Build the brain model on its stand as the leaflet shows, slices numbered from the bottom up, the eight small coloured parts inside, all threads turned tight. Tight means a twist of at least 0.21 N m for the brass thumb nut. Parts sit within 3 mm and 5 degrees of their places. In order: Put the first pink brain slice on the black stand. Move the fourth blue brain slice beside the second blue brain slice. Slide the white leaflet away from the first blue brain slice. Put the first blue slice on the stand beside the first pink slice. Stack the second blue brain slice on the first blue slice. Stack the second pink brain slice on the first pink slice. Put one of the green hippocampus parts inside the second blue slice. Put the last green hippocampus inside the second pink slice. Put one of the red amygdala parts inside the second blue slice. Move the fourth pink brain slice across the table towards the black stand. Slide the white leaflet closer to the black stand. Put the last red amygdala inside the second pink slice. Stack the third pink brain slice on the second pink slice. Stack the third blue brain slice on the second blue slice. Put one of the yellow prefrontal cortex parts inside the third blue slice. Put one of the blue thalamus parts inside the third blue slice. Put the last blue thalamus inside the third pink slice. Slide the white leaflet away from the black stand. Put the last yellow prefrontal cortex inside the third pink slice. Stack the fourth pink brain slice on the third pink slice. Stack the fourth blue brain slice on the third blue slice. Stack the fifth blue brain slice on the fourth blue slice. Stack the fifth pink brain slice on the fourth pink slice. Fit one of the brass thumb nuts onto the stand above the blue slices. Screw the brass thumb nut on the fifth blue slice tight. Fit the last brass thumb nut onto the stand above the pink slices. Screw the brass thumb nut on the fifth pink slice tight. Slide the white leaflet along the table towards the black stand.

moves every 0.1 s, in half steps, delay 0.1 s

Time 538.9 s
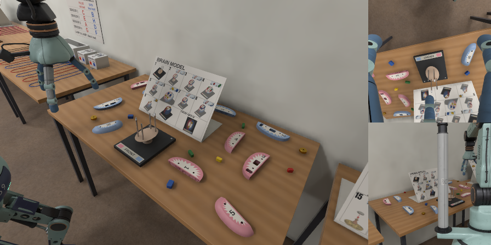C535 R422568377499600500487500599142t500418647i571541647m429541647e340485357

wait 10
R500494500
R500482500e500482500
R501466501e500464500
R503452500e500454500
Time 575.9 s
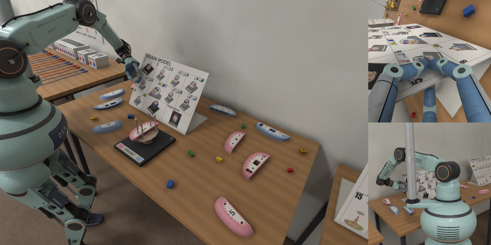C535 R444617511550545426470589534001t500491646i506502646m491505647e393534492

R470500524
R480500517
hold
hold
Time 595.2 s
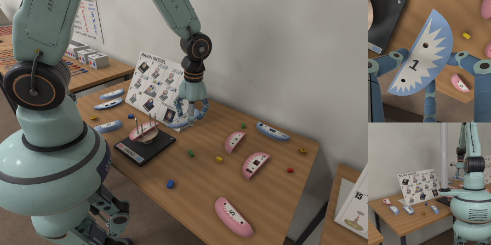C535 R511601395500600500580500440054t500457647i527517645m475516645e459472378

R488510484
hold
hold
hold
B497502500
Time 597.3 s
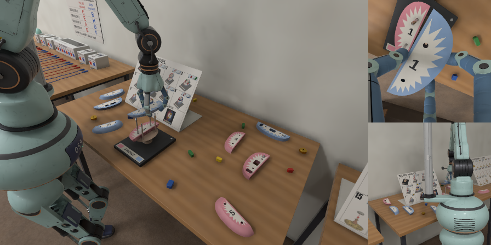C535 R476602412499600500577501436054t500457647i527517645m474516645e424471397

hold
R504512501507496507500
R507522501515492513500
R510526501515492513500
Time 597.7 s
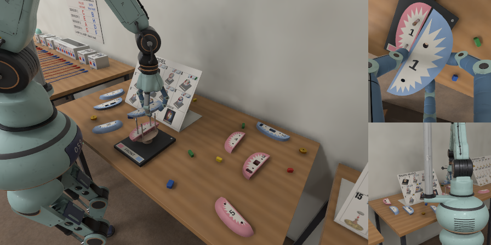C535 R476603412497600502578503437054t500457647i527517645m474516645e426472397

R507524501510494509500
R503516500
hold
R499498501501500499500
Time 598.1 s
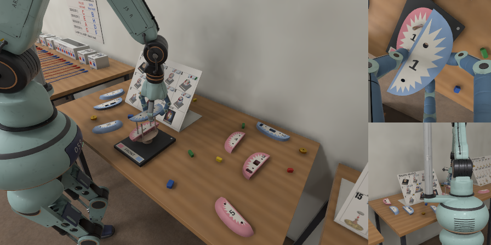C535 R477608413490599509580514441054t500457647i527517645m474516645e433476396

hold
R500500500t500524493m500487497
hold
R500502500
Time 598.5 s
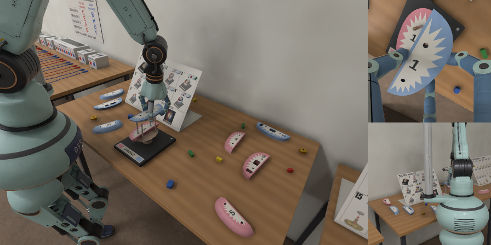C535 R477608413490599510580514441054t500457647i527517645m474516645e432476396

R500504500
R500506500499500501500
R500508500
R500510500
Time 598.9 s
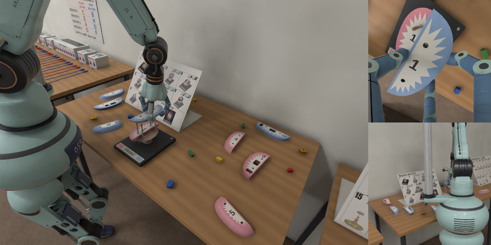C535 R477609413490599509580514441054t500457647i527517645m474516645e433476396

R500510500
R499510499
R500510500
R500510500
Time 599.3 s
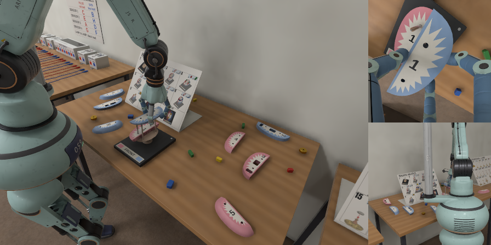C535 R477612413490599509580514441054t500457647i527517645m474516645e435477397

R500508500
R500510500
R500510500
hold
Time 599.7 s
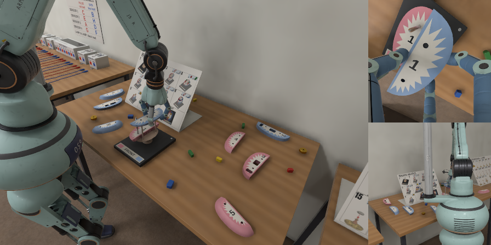C535 R477614413490599509580514441054t500457647i527517645m474516645e436478397

hold
hold
R500522500
R500546500
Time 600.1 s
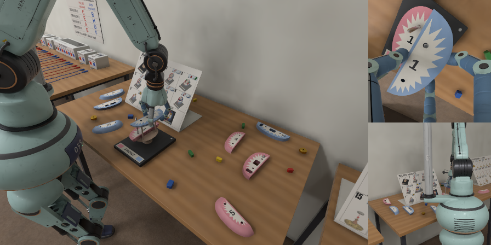C535 R477616413490599509580514441054t500457647i527517645m474516645e438480397

R500560500
R500562500
R500552500
R500534500
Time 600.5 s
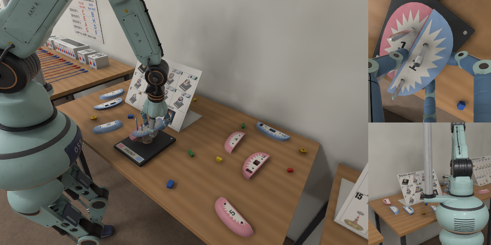C535 R477627413490599509580514441054t500457647i527517645m474516645e445486399

R499516499
hold
R500500500
hold
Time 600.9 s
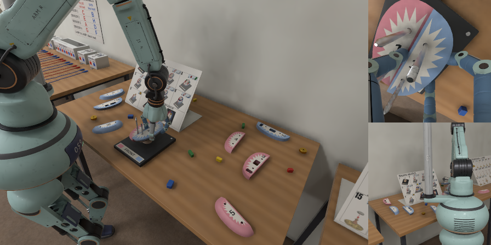C535 R477631413490599509580514441054t500457647i527517645m474516645e449489399

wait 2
Rt500512497i497494498m501496499
Rt500499500i499500500m501500500
Rt500498500i502501500m498501500
Rt500496500i504501500m496501500
Rt500491500i514506501m485507501
R499494501t500489500i518508501m481509501
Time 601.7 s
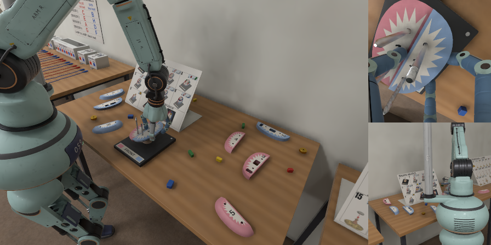C535 R477631413490599509580514441061t500453647i529519646m472518645e449489399

R499474501t500496500i517507500
R500450500t500502500i507503500m493503500
R500422500i501500500m499500500
R499404499i498499500
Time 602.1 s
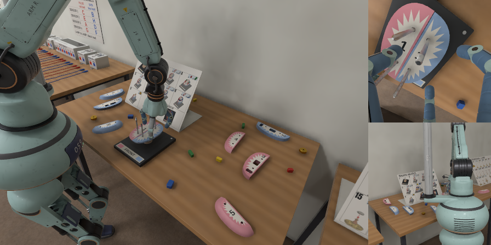C535 R477620413490599509580514441087t500449647i545526646m455525646e441482398

R500408500
R500426500
R501456501
hold
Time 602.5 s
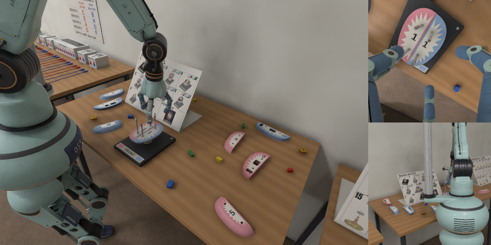C535 R477604413490599509580513441085t500449647i544525646m456525646e430474396

hold
hold
R489490512500502500500t500499499i501501500m499501500
R475482528
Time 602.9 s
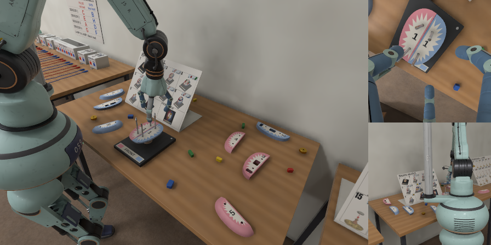C535 R477604413490599509579514441085t500449647i544525646m456525646e430474396

R455486551499502499500t500499500
R439496571499504499500
R424506588497506497500
R416512597497506497500
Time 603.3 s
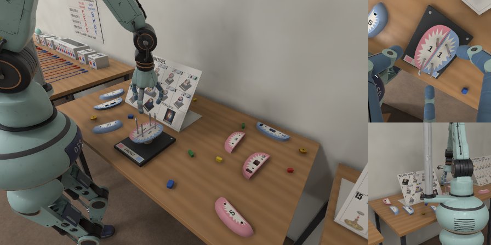C535 R464602428492599507578511438087t500448647i545526646m455526646e421470401

R413518600497506497500
R413522600497506497500
R413524600499506499500
R416526600499506499500
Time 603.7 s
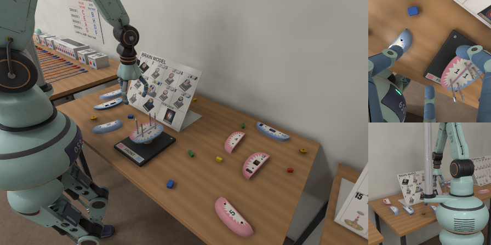C535 R445607449495600504575506434087t500448647i545526646m455526646e416471412

R415528598499506499500
R415532598499506499500
R418536598499506499500
R418542598499506499500
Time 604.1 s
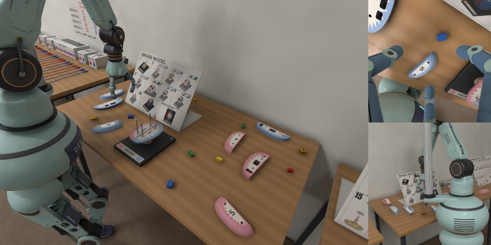C535 R427613470498600501572502431087t500448647i545526646m455526646e412476428

R419548594499506499500
R427554585499504499500
R440560570500504500500
R456562552
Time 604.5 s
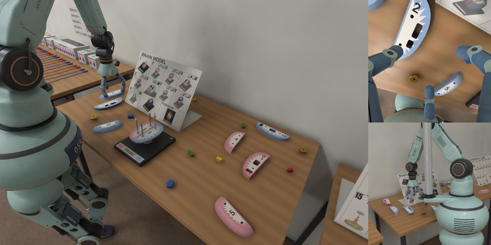C535 R413623486499600499570500429087t500448647i545526646m455526646e408483442

R476556530501502499500
R489544515
R495526506
hold
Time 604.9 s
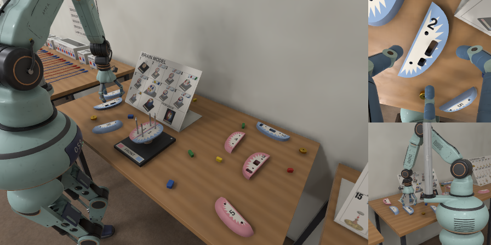C535 R408634492500600499569499428087t500448647i545526646m455526646e405492454

hold
hold
R504526501500498500500
R504550501
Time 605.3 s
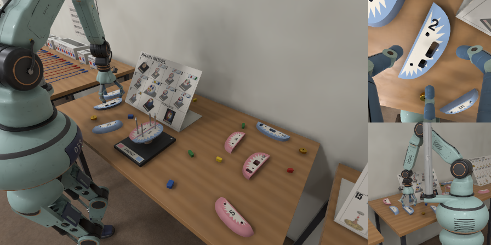C535 R408635492500600499569499428087t500448647i545526646m455526646e405493454

R501554501500498500500
R501544501
R500524500
R500508500
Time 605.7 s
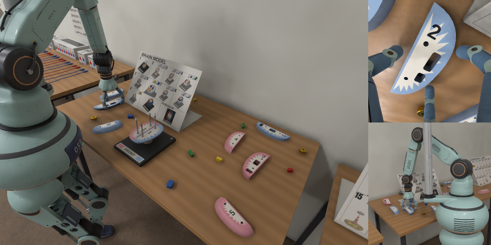C535 R408645492500600499570499429087t500448647i545526646m455526646e407502461

hold
hold
Rt500505500i496497500m504497500
hold
Rt500505500i496497500m505497500
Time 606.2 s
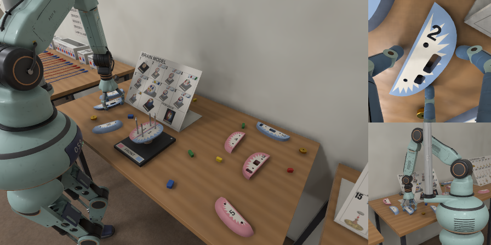C535 R408646492500600499570499429081t500452647i542524646m458524646e407502461

Rt500505500i496498500m505498500
Rt500505500i496498500m504498500
Rt500505500i496498500m504498500
Rt500501500i496498500m500499500
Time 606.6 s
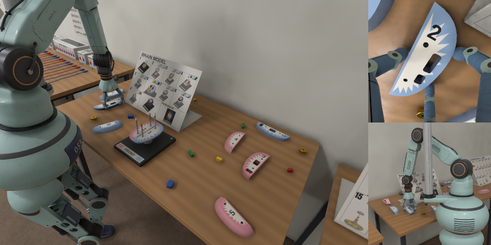C535 R408646492500600499570499429073t500456647i539522646m462523646e407502461

Rt500503499i498499500m502498500
Rt500507499i493495499m508495499
Rt500512497i488492497m514492497
R500496500t500513498i487491497m514491497
R500476500t500515497i488491497m512490497
R504454496i490490498m508491498
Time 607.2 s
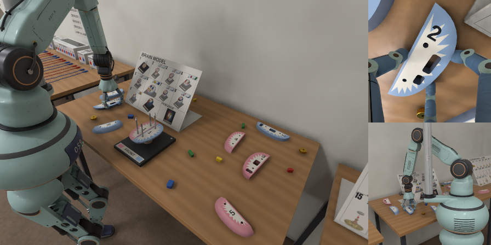C535 R408645492500600499570499429065t500457647i534522646m468521646e407502461

R520436475t500514497i491489498m507491498
R540426452i492489498m506490498
R561430429499498501500
R574438411i493488497
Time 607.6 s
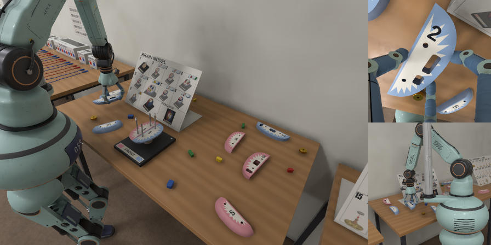C535 R414631485500600500570500429064t500457647i533522646m468521646e410487446

R581446403500496500500
R584448400
R584450400497498500500i494488497m505490498
R585452399497498500500
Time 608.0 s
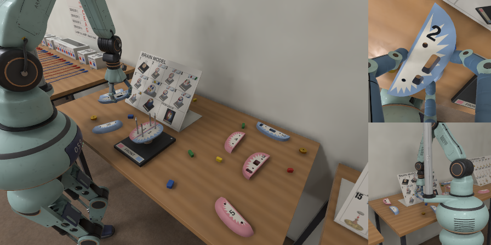C535 R429620467499600500572501431064t500456647i533521646m468520646e416479432

R585454399499496499500
R585454399499496499500
R585456399i495488498m504490498
R586456397497496500500
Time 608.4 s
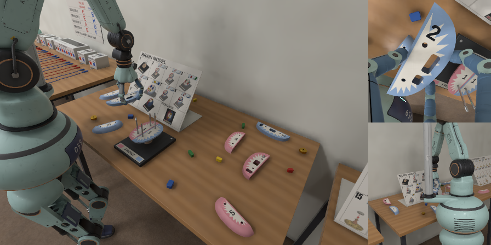C535 R447610446499600501573501432064t500456647i533520646m468520646e418472413

R586460397
R588462396499496499500m503490498
R589464394
R589468397497496497500
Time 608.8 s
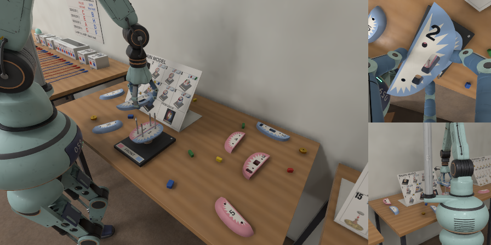C535 R468600421498600502575502434064t500456647i534520646m468519646e420469398

R589474397
R587484400497498500500
R577500411497498500500
R563516427
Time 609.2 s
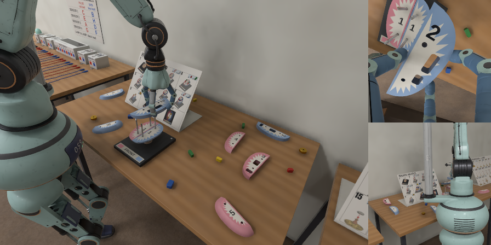C535 R485596402498600501576502436064t500455647i533520646m468519646e425471393

R541530451
R521536476
R509524492
hold
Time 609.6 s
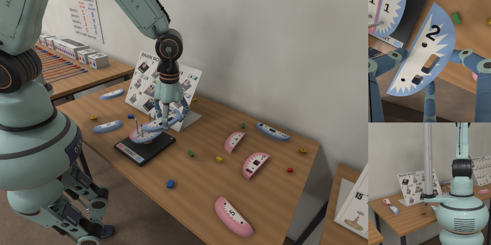C535 R494602391498600501577502436064t500455647i533520646m468519646e435477389

hold
hold
R500500500 B499502500
B496507500
